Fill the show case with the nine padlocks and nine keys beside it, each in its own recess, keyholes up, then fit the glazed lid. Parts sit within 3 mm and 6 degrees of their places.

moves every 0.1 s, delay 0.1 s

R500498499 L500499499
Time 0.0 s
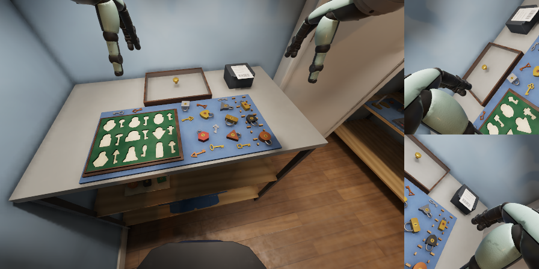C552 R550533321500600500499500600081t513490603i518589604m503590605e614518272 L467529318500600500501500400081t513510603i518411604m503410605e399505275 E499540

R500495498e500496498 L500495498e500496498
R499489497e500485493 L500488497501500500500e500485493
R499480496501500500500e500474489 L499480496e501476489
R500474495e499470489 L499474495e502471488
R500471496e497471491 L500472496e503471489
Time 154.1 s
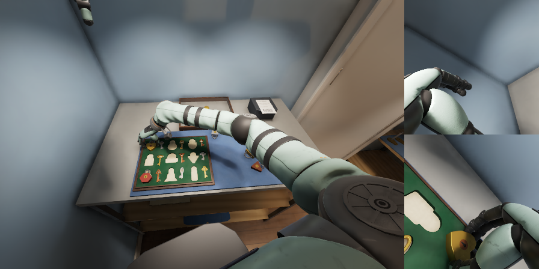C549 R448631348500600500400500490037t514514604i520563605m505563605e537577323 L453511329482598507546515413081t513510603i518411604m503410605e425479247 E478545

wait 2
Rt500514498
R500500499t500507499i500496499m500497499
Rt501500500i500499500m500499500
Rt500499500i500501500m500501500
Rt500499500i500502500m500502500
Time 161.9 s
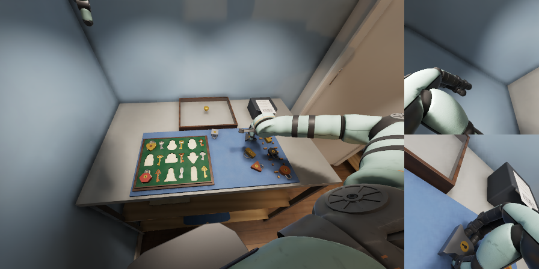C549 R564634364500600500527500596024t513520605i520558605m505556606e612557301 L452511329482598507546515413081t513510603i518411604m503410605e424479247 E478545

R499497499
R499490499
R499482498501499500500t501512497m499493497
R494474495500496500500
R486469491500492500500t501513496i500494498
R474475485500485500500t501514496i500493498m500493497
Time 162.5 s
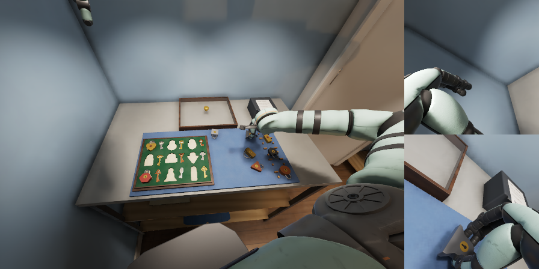C549 R562626363500600500523500597023t513520605i520557606m505555605e613553301 L452511329482598507546514413081t513510603i518411604m503410605e424479247 E478545

R464486479500479500500
R460493476500476500500
R459497476500475500500
R458498476499474501500
R458498475499474501500
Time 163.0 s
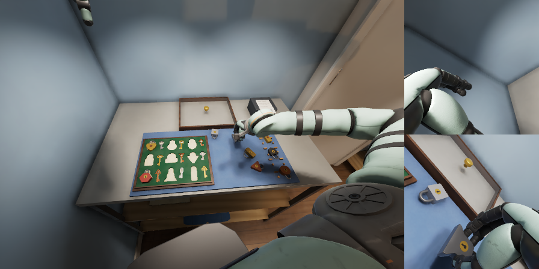C549 R542620352501600500482500598023t513521604i521557605m505555605e613552302 L452511329482598507546514413081t513510603i518411604m503410605e424479247 E478545

R458499475500475500500
R457499475500475500500e486512514
R458498475500475501500
R458498475500475501500
R458498476499475500500
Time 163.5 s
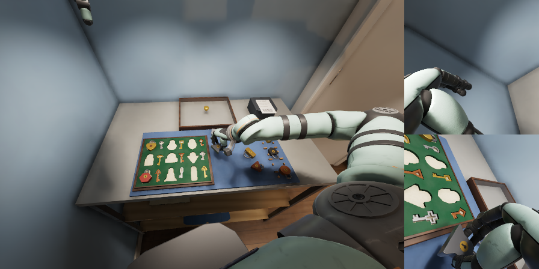C549 R520620339500600501438500579023t513521604i521557605m505555605e606558308 L452511329482598507546514413081t513510603i518411604m503410605e424479247 E478545

R458498476499474500500
R458498475500474501500
R458498475500475501500
R458498475499475500500
R459498476500475500500
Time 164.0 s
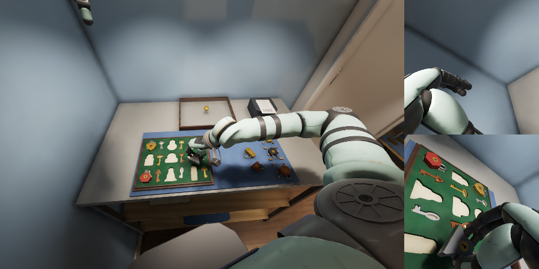C549 R497620326500600500409500541023t513521604i521557605m505555605e593565317 L452511329482598507546515413081t513510603i518411604m503410605e424479247 E478545

R459499476500476501500
R461501477500477501500
R467507480500480500500
R475512484500485500500
R486514490500491500500
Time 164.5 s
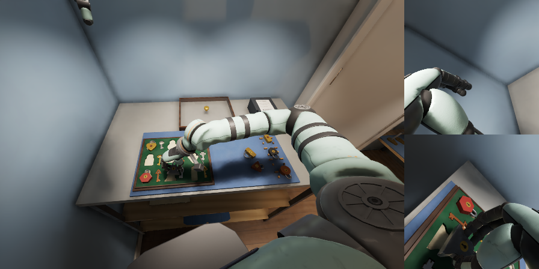C549 R477623315501600500400501500023t513521604i521557605m505555605e573570325 L453511329482598507546514413081t513510603i518411604m503410605e425479247 E478545

R494513495500496501500
R499507498
R500501499
hold
hold
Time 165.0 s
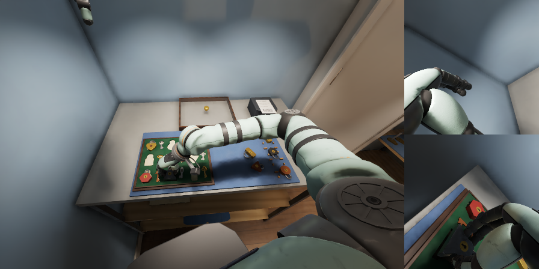C549 R474628313500600500400500494023t513521604i521557605m505555605e569574324 L453511329482598507546515413081t513510603i518411604m503410605e425479247 E478545

R501500499498502499500
R501502500496503498500
R501505500
R501507499
R500504499500500500500
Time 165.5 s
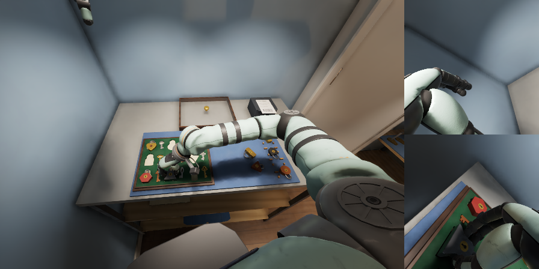C549 R474630313501600497400501497023t513521604i521557605m505555605e569574324 L453511329482598507546514413081t513510603i518411604m503410605e425479247 E478545

hold
hold
hold
R500500499t501511498i499495499m500495499
Rt500504500i500498500m500498500
Rt500499500i500501500m500501500
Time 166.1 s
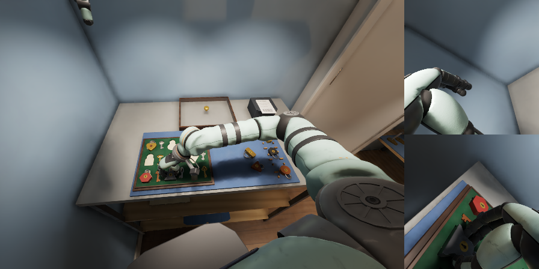C549 R474631314501600497400501496023t513520604i521556605m505554605e569575324 L452511329482598507546515413081t513510603i518411604m503410605e425479247 E478545

Ri500502500m500502500
Rt500499500i500503500m500502500
Rt500498500i500503500m500503500
Rt500495499i500506500m500508500
Rt500494499i500507500m500509500
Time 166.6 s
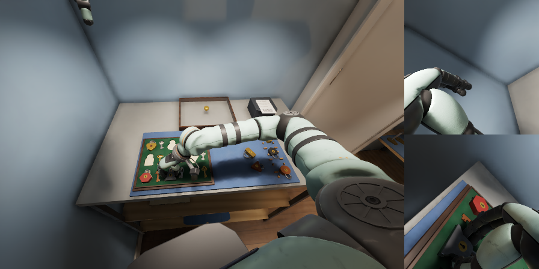C549 R474631314501600497400501496027t513518605i521559605m505557604e569575324 L452511329482598507546515413081t513510603i518411604m503410605e425479247 E478545

Rt500495500i499507500m500509501
Rt500499500i499506500
Rt500501500m500505501
Rt500502500
Ri500498501m501504502
hold
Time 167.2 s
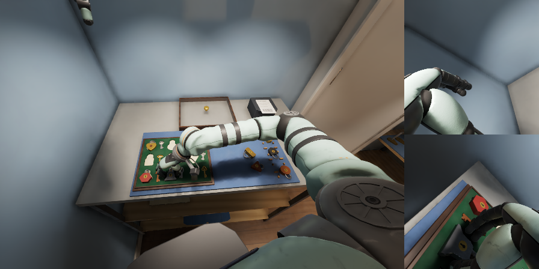C549 R474631314501600497400501497039t513514604i519567605m505564604e569575324 L452511329482598507546515413081t513510603i518411604m503410605e425479247 E478545

Ri501497500
Ri501497500
R500498498t500495500i500503499m500509501
R500491498t500490501i500510500m500516501
R502483499500498500500t500486500i500514500m500520499
R508477502500494500500m500508499
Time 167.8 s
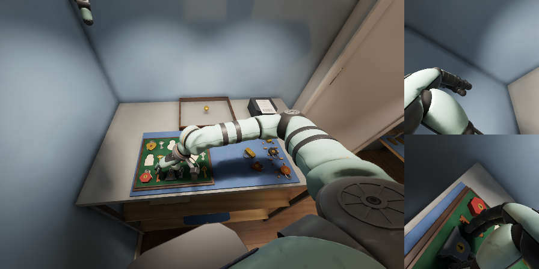C549 R474628313501600497400501496053t513508605i520571605m506576606e569574324 L452511329482598507546514413081t513510603i518411604m503410605e425479247 E478545

R517477504500488500500m500500499
R527484507500481500500t500498500m500496500
R534491510500476500500
R536495512500474501500
R537498512500473501500
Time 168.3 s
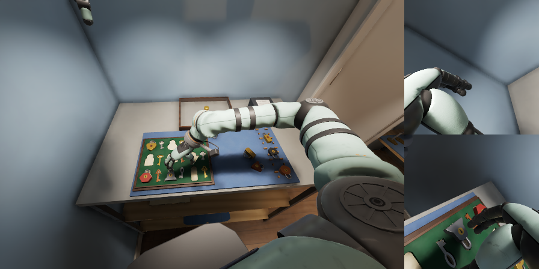C549 R488620318501600498406500465066t513500604i520578605m506579605e578564325 L453511329482598507546515413081t513510603i518411604m503410605e425479247 E478545

R538499511500473500500
R538498511500473500500
R538499511500473500500
R538499511500472500500
R538499511500472500500
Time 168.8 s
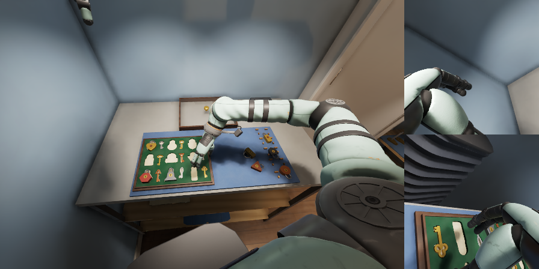C549 R506620323500600499432499427066t513500604i520578605m506579605e587562321 L452511329482598507546515413081t513510603i518411604m503410605e425479247 E478545

R537499511500473500500
R538499511500473499500
R538499511501472499500
R538499511501472499500
R538499511501473499500
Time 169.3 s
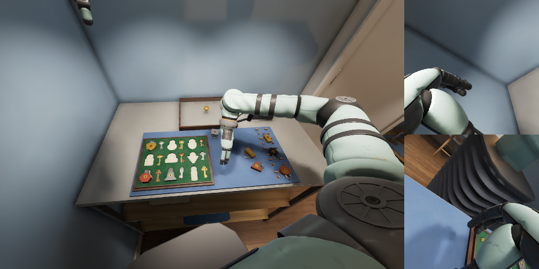C549 R529620331499600500482500402066t513500604i520578605m506579605e591559319 L452511329482598507546515413081t513510603i518411604m503410605e424479247 E478545

R538499511500473499500
R538499512500473499500
R536499511501473499500
R534499510501475499500
R529500508500479498500
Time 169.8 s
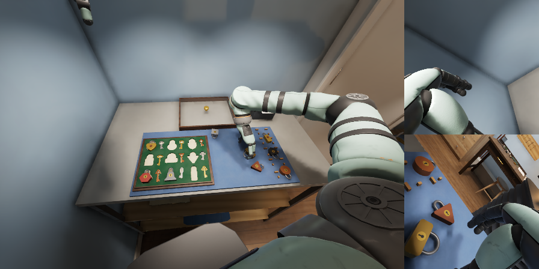C549 R550620337499600500532500405066t513500604i520578605m506579605e594556318 L452511329482598507546515413081t513510603i518411604m503410605e424479247 E478545

R523502506500483498500
R516504504500488499500
R509505502501493499500
hold
hold
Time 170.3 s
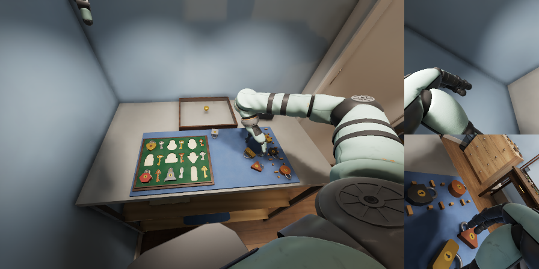C549 R559623340500600500553500415066t513500604i520578605m506579605e597556316 L452511329482598507546515413081t513510603i518411604m503410605e424479247 E478545

R500498498500500500500
hold
R500499499
R499503500t500504500i500496500m500496500
R498515501500499500500t500505500i500495500m500495500
R498523501500498500500t500505500i500495500m500495500
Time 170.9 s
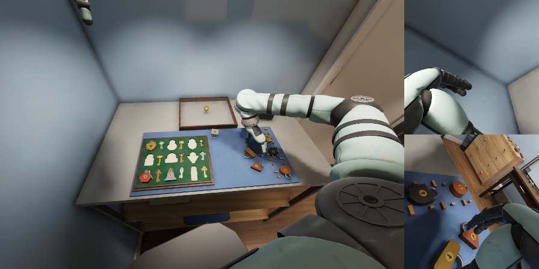C549 R559624340500600500553500415064t513501604i520577605m506578605e597556316 L452511329482598507546515413081t513510603i518411604m503410605e424479247 E478545

R498518500t500505500i500495500m500495500
R499510499t500505500i500495500m500495500
R499505498t500505500i500495500m500495500
R500502498t500505500i500495500m500495500
Rt499500500i499500500m500495500
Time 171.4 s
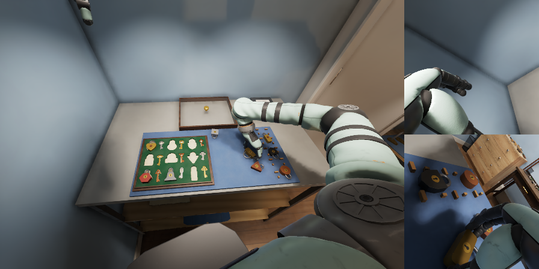C549 R559633341500600499555499416049t513509604i520570605m506570605e595563316 L452511329482598507546514413081t513510603i518411604m503410605e424479247 E478545

Rt500502500i500499500m500499500
Rt500508500i500497500m500498500
Rt501513499i500494500m500496499
Rt501515498i499493499m500494498
Rt501515498i499492499m500493498
Rm500493499
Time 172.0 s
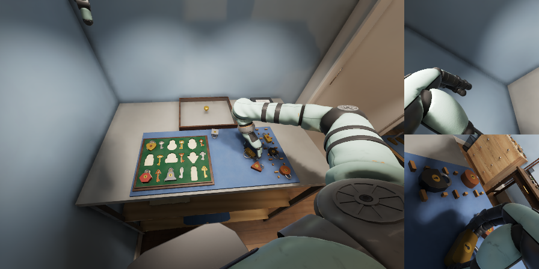C549 R559633341500600500555500416045t513510604i520568605m506568605e595563316 L452511329482598507546514413081t513510603i518411604m503410605e424479247 E478545

hold
R499496499
R499489499
R498481499500501500500
R493473498500505500500
R484471497500510500500
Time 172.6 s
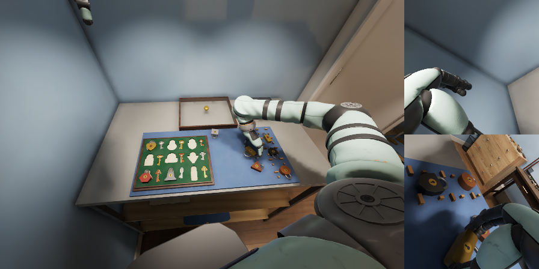C549 R558629341500600500554500416045t513510604i520568605m506568605e595560316 L452511329482598507546514413081t513510603i518411604m503410605e424479247 E478545

R473479495500518500500
R465489494500524500500
R461495495500526500500
R460497495500527500500
R460498494500528501500
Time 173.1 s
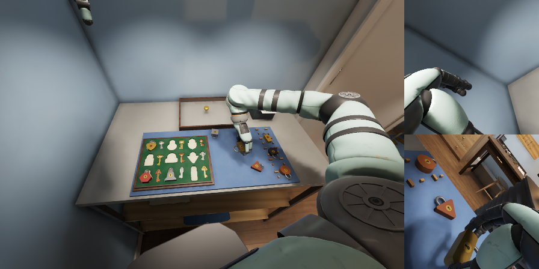C549 R544621339500600500522500402045t513510604i520568605m506568605e590556320 L452511329482598507546514413081t513510603i518411604m503410605e424479247 E478545

R460498493500528501500
R460498493500528501500
R460498493500528501500
R460499493500528501500
R460499494501528500500
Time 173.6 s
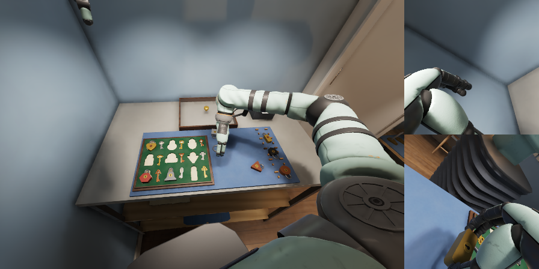C549 R522620336500600500470500405045t513510604i520568605m506568605e585560322 L452511329482598507546515413081t513510603i518411604m503410605e424479247 E478545

R460498494501528500500
R460498494500528501500e492503503
R460498493500528502500
R460498493501528501500
R459498494501528501500
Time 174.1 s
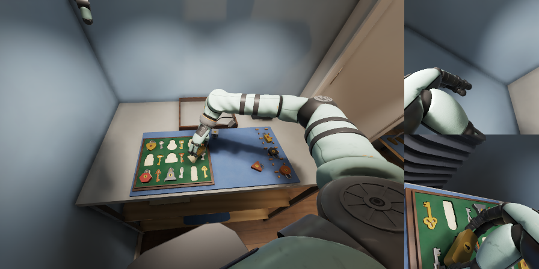C549 R500620334501600499426500433045t513510604i520568605m506568605e581562324 L453511329482598507546514413081t513510603i518411604m503410605e425479247 E478545

R460499494501528501500
R461500493501527501500
R463502494501525501500
R470507495501520501500
R478511496501515501500
